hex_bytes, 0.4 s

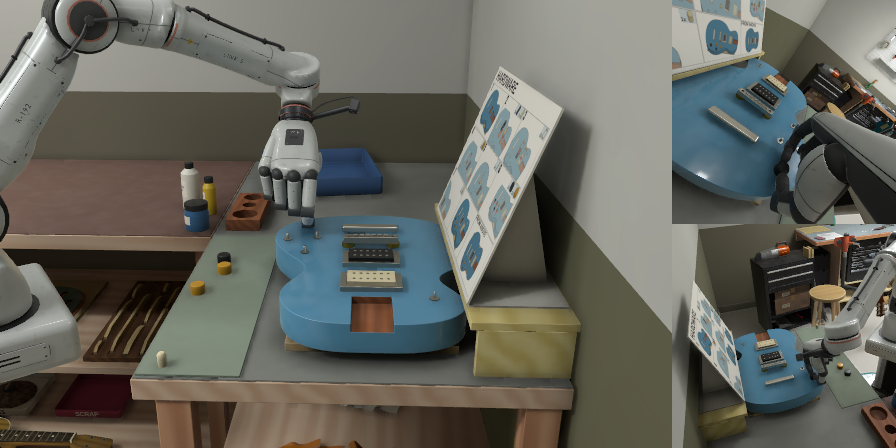R -59 445 1187, 0 100 0, -4 0 -100, 10, tips 23 44 154, 29 87 157, 9 64 89, -14 61 79, -31 59 72. Base. Camera 512, 0 35 94, 100 0 0

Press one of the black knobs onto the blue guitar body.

7F77FF7857FE7FF80EE667F87EA8027F38327FC8007F38488087E78327FD7EC82E800800800
